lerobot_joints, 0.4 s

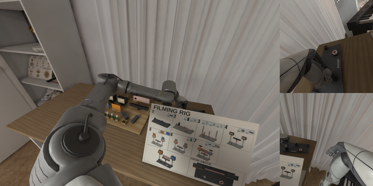R joints 69 57 -33 93 -101 83 -141, 649 -147 321, -10 28 -95, 98 21 -4, 104, tips 9 -10 133, 25 112 135, 7 113 135, -11 113 131. L joints 59 67 -69 108 55 -47 43, 700 277 73, 1 -2 -100, -93 37 -2, 12, tips 15 -30 134, 17 -68 135, 8 -49 68, -11 -47 61. Torso joints 668. Base. Head 46 33. Camera 123 70 587, 58 61 -55, 72 -69 0
{"right_j1.pos": 69.3, "right_j2.pos": 57.4, "right_j3.pos": -33.2, "right_j4.pos": 93.3, "right_j5.pos": -100.5, "right_j6.pos": 82.5, "right_j7.pos": -140.7, "right_grip.pos": 100, "right_thumb_x.pos": 8.8, "right_thumb_y.pos": -10.0, "right_thumb_z.pos": 133.1, "right_index_x.pos": 24.9, "right_index_y.pos": 112.3, "right_index_z.pos": 134.9, "right_middle_x.pos": 6.5, "right_middle_y.pos": 112.7, "right_middle_z.pos": 135.3, "right_ring_x.pos": -11.4, "right_ring_y.pos": 113.1, "right_ring_z.pos": 131.3, "left_j1.pos": 58.9, "left_j2.pos": 67.4, "left_j3.pos": -69.3, "left_j4.pos": 107.6, "left_j5.pos": 55.3, "left_j6.pos": -47.0, "left_j7.pos": 43.2, "left_grip.pos": 12, "left_thumb_x.pos": 15.2, "left_thumb_y.pos": -30.2, "left_thumb_z.pos": 134.3, "left_index_x.pos": 17.2, "left_index_y.pos": -68.1, "left_index_z.pos": 135.3, "left_middle_x.pos": 7.5, "left_middle_y.pos": -48.5, "left_middle_z.pos": 67.5, "left_ring_x.pos": -10.8, "left_ring_y.pos": -46.7, "left_ring_z.pos": 60.5, "t1.pos": 668.5, "forward.pos": 0.0, "left.pos": 0.0, "turn_left.pos": 0.0, "pan.pos": 46.4, "tilt.pos": 32.8}

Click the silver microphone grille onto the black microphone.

{"right_j1.pos": 69.3, "right_j2.pos": 57.4, "right_j3.pos": -33.2, "right_j4.pos": 93.3, "right_j5.pos": -100.5, "right_j6.pos": 82.5, "right_j7.pos": -140.7, "right_grip.pos": 100, "right_thumb_x.pos": 8.8, "right_thumb_y.pos": -9.9, "right_thumb_z.pos": 133.1, "right_index_x.pos": 24.9, "right_index_y.pos": 112.2, "right_index_z.pos": 134.9, "right_middle_x.pos": 6.5, "right_middle_y.pos": 112.7, "right_middle_z.pos": 135.4, "right_ring_x.pos": -11.4, "right_ring_y.pos": 113.1, "right_ring_z.pos": 131.4, "left_j1.pos": 58.9, "left_j2.pos": 67.4, "left_j3.pos": -69.3, "left_j4.pos": 107.6, "left_j5.pos": 55.3, "left_j6.pos": -46.9, "left_j7.pos": 43.2, "left_grip.pos": 19, "left_thumb_x.pos": 14.2, "left_thumb_y.pos": -25.4, "left_thumb_z.pos": 133.8, "left_index_x.pos": 17.2, "left_index_y.pos": -74.6, "left_index_z.pos": 134.9, "left_middle_x.pos": 7.0, "left_middle_y.pos": -47.0, "left_middle_z.pos": 74.6, "left_ring_x.pos": -10.9, "left_ring_y.pos": -44.2, "left_ring_z.pos": 66.5, "t1.pos": 668.4, "forward.pos": 0.0, "left.pos": 0.0, "turn_left.pos": 0.0, "pan.pos": 46.3, "tilt.pos": 32.8}
